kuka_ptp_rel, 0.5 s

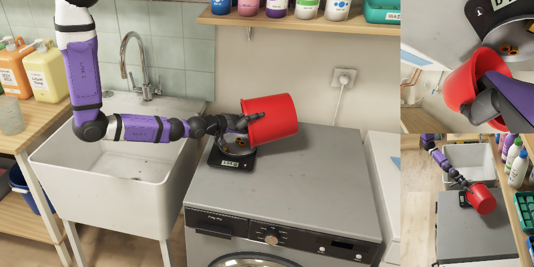R joints -37 -13 92 -1 5 -157, 414 284 1039, 82 33 47, 22 57 -79, 0, tips 16 41 121, 21 54 121, 4 52 123, -13 49 119, -27 51 106. Torso joints 464. Camera 476 -692 1651, -23 78 -58, 96 26 -2

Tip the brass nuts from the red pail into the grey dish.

PTP_REL {A1 -0.47, A2 -0.42, A3 -0.39, A4 0.53, A5 1.94, A6 -0.41}
GRIP(0.1)
